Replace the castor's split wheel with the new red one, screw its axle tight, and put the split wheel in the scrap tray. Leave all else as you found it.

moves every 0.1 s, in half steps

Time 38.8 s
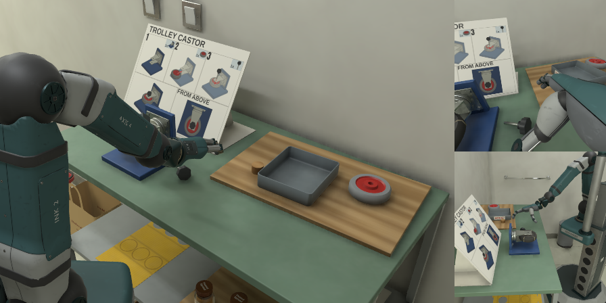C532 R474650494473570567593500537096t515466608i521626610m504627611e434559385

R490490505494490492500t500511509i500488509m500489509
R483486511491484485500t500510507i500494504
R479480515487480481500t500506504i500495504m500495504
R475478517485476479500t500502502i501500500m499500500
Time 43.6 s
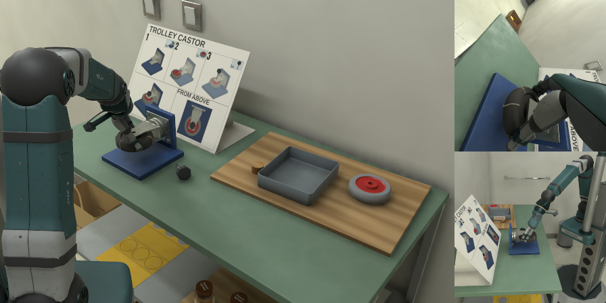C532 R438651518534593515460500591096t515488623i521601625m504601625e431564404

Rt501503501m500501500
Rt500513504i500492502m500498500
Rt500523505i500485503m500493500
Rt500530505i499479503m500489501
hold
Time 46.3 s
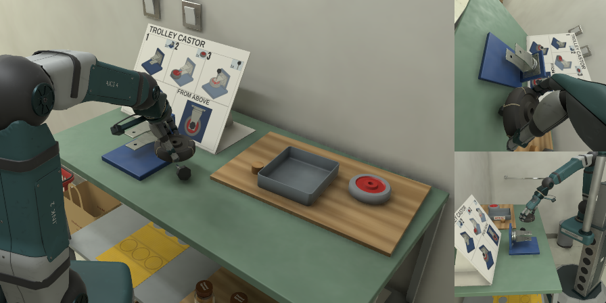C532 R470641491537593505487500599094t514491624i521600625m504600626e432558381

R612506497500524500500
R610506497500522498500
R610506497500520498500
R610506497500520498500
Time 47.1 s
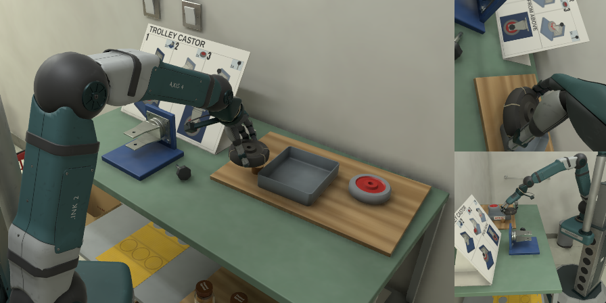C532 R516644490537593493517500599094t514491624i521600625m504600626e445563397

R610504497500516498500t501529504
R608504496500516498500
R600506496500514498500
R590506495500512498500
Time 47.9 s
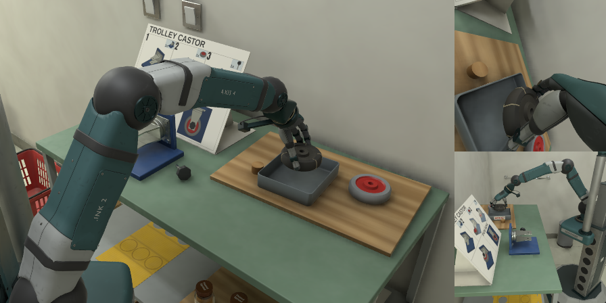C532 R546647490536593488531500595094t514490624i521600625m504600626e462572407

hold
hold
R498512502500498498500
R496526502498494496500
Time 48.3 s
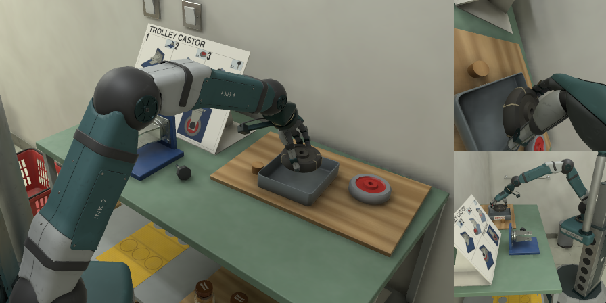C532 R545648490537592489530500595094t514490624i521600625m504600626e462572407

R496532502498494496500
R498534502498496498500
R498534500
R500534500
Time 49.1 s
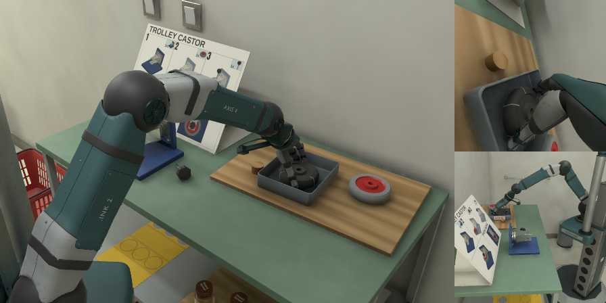C532 R545660490538592488527501596094t514490624i521600625m504600626e464574410

hold
R500498498
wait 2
R500500500t501514503i499490502m500495500
Rt500501500i500499500m500499500
Rt500498499i500502500m500502500
Rt500497499i500502500m500504500
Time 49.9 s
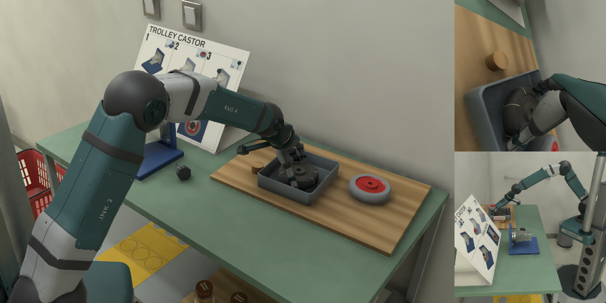C532 R545661490539592488527501596096t515488623i521601625m504601626e464574410

Rt500496498i500508498m500507499
Rt500496498i500506498m500506499
Rt500499500i500504499
hold
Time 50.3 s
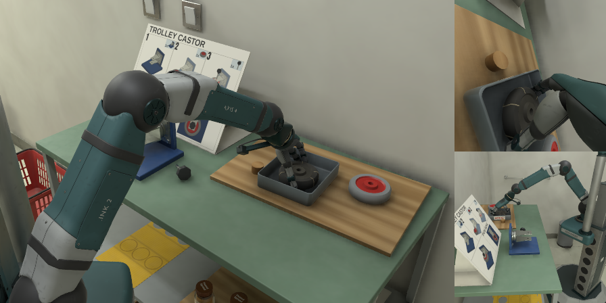C532 R545660490539592488527501596096t515485621i521608623m504607625e464574410

R500490500
R500472500
R500454498t500501500
R500440498
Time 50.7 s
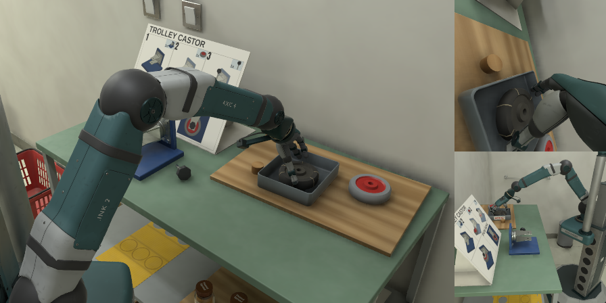C532 R545655490539592488527501596096t515486622i521608623m504608625e463573408

R514438495500502500500t500494496i500507496m500507496
R539452488500508500500i500507496
R567472482502512502500i500506496
R590494473500516502500i500504497
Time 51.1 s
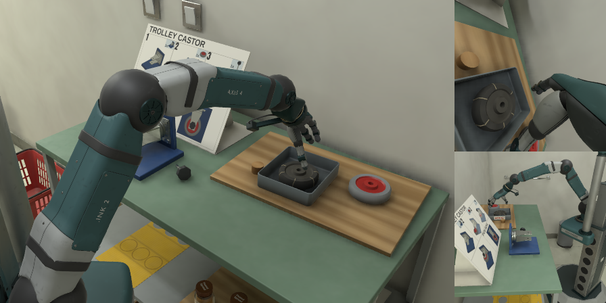C532 R553644488537592487532500595096t515480619i521611622m504614621e465574407

R600508470500516502500i500504497
R604512468502516500500i500504497
R602510468502516500500i500504497
R596508470502514500500i500504497
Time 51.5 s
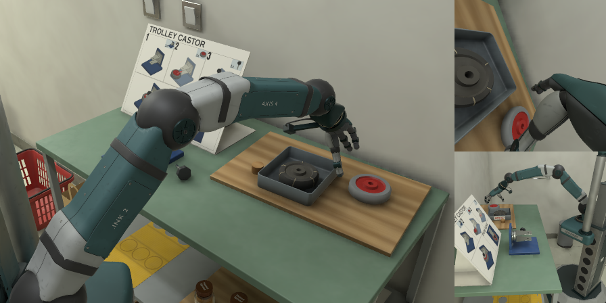C532 R575646482534593483544501590096t515480618i521611622m504615621e478583410

R580508475502512500500i500504497
R553506481502508500500i500504497
R529502488500504498500i500504497
R512500495i500504497
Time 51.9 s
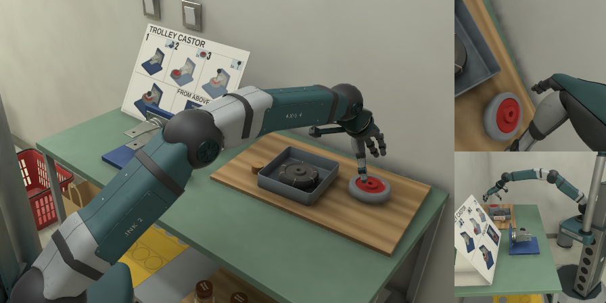C532 R587648478532593481550500587096t515480618i521611622m504615621e486592411

Ri501504497
Ri501504497
Ri501504497
R500506498i500504497
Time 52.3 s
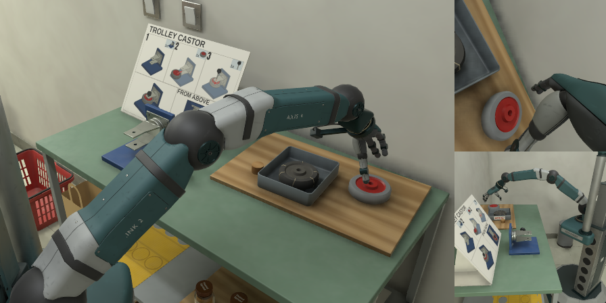C532 R588648478533593481550500587096t515480618i521611622m504615621e486592411

R498516498i500504497
R498528496i500504497
R498538496i500504497
R498542496i500504497
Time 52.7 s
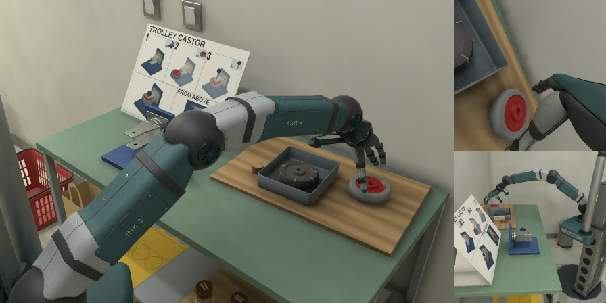C532 R587655477533593481550500587096t515480618i521611622m504615621e486592411

R498538498i500504497
R498530500i500503497
R500524500i500503497
R500516500i500504497
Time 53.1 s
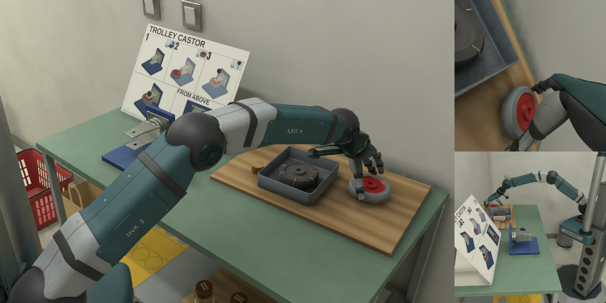C532 R587661477533593481550500587096t515480618i521610622m504615621e487593412

R500508500i501504497
Ri501504497
Ri501504497
Rt500511505i500484503m500488504
Rt500511505
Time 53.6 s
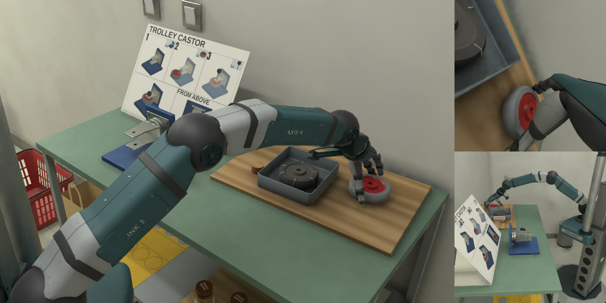C532 R587662477533593481550500587096t515481619i521609623m504613622e487593412

Rt500510505m500489504
Ri500501500m500492501
Rt501496498m500494501
Rm500495500
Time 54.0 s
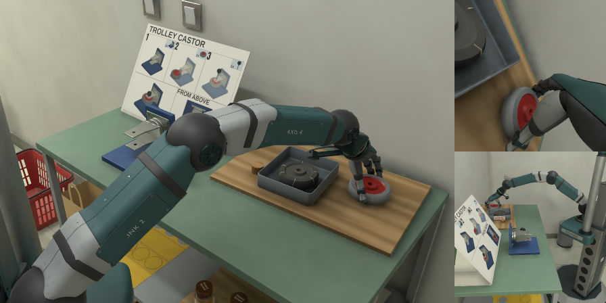C532 R587661477533593481550500587096t515487623i521600625m504599625e487593412

Rt500499499i500497500m500499500
Rt500513504i500490501m500496500
Rt500524506i499484502m500493500
Rt501530505i499481502m500491500
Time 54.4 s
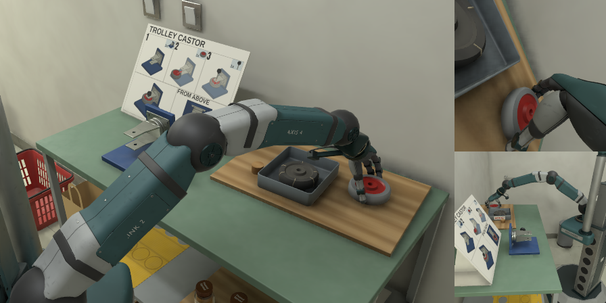C532 R587661477533593481550500587095t515487623i521597625m504597625e487593412

Rt501529505
Ri499481501m500491500
hold
hold
R500484500
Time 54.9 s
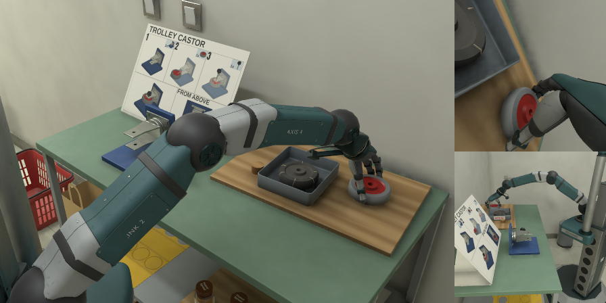C532 R587661477532593481550500587094t515488623i521597625m504597625e487593412

R498466500
R494440502
R482426503
R452438503500496500500
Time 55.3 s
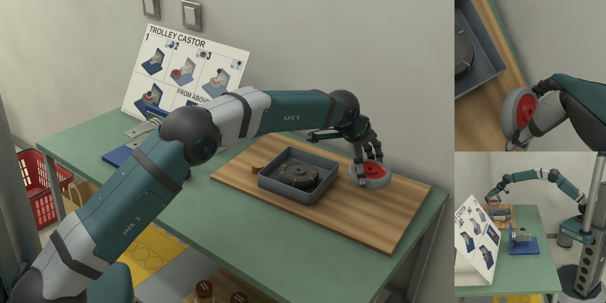C532 R584649477533593482549500587094t515488623i521597625m504597625e484590411

R420462503500492500500
R403478506500490500500
R397490506500490500500t499527504
R395494508500488502500
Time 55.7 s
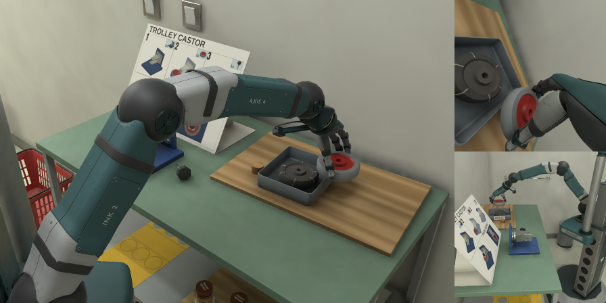C532 R563645478535593485542499591094t515488623i521597625m504597625e471576406

R395494508500488502500
R395494508500488502500
R395494508500486502500
R395494510498486502500
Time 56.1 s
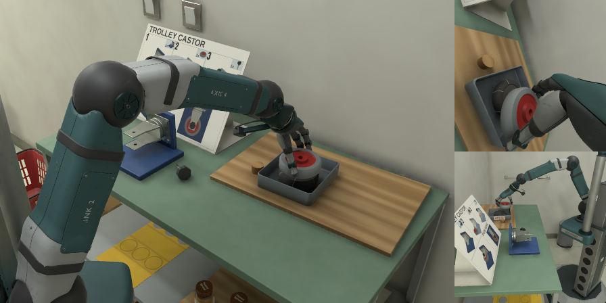C532 R541644479536592488533499594094t515488623i521597625m504597625e457567400

R395494510498484502500
R393494510500484502500
R393494508500484502500
R393494510500484502500
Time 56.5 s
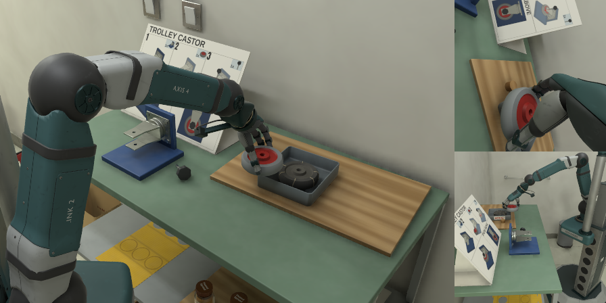C532 R518643481537592492521500598094t515488623i521597625m504597625e445562393

R393494510500482502500
R393494510500480502500
R393494510500480502500
R393494510500480502500
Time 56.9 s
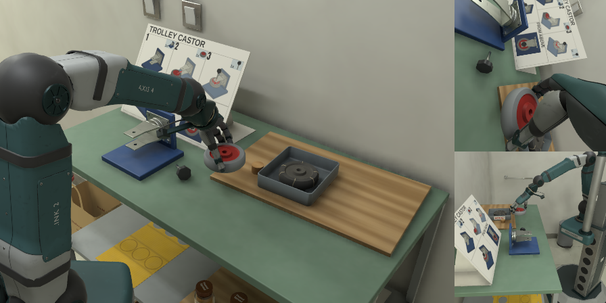C532 R496642482538592498507500600094t515488623i521597625m504597625e436559385

R391492510500478502500
R391492512500476502500
R391494512500476502500
R391494510500476502500
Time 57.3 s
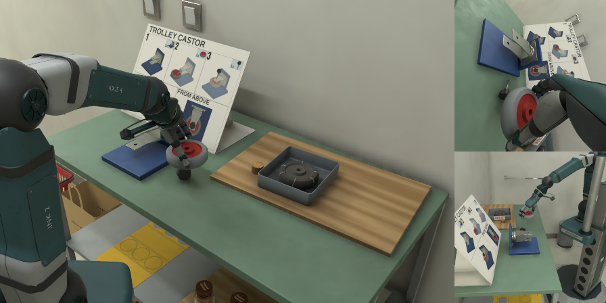C532 R473641484538592504490500599094t515488623i521597625m504597625e431558378

R391494510500476502500
R391498514500474502500t499526504
R393502520500474502500
R400506526500476502500
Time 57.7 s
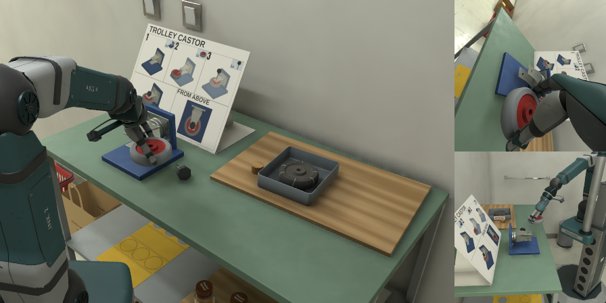C532 R451641487537592511471500596094t514488623i521597625m504597625e429558374

R408514531500478502500
R416520537500480502500
R419522543500482502500
R425524546500484502500
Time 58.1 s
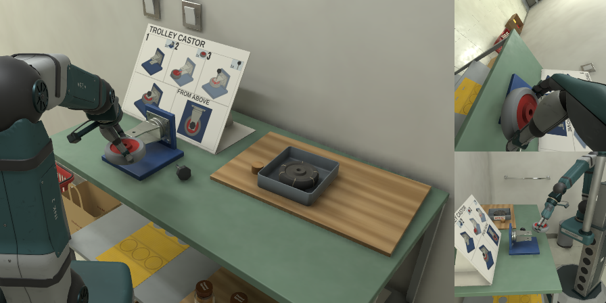C532 R434645495534593516458500591094t514488623i521597625m504597625e430558381

R431526544500484500500
R446520535502488500500
R463512522502492500500
R479504511
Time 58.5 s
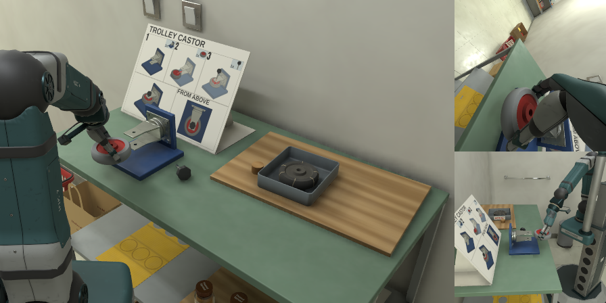C532 R425649501533592519451500587094t514488623i521597625m504597625e429559389

hold
hold
hold
R506502508498500500500t500525505i500480502m501491501
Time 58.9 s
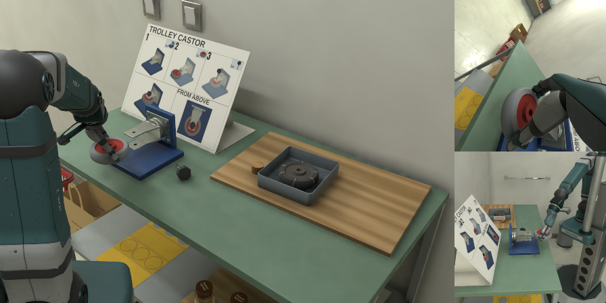C532 R424649502533593519451500587094t514488623i521597625m504597625e428559390

R513504519496502500500
R519502525496502500500
R521500525498502498500
R521500525500504498500
